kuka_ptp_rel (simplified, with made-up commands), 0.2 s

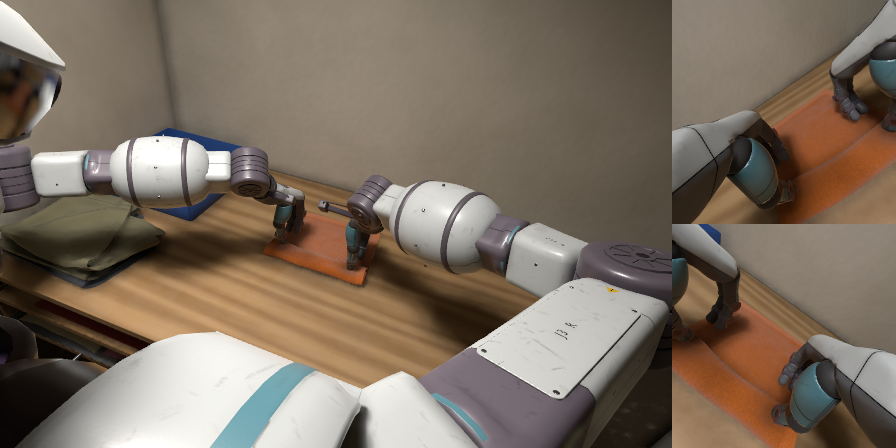R joints 101 37 -101 97 55 -57 66, 765 -68 35, -11 4 -99, 99 14 -10, 33, tips 21 31 153, 30 85 155, 6 85 154. L joints 85 43 -78 103 42 -67 61, 765 113 50, 0 -4 -100, -100 7 0, 34, tips 21 -31 153, 30 -85 155, 6 -85 155. Torso joints 517. Base. Camera 19 -249 683, 77 24 -58, 36 -93 9

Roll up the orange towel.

R: PTP_REL {A1 -0.10, A2 -0.02, A3 -0.03, A4 -0.11, A5 0.02, A6 0.09, A7 -0.05}
R: GRIP(33.6)
L: PTP_REL {A1 -0.87, A2 1.53, A3 -0.75, A4 3.66, A5 -5.76, A6 0.89, A7 3.85}
L: GRIP(33.9)
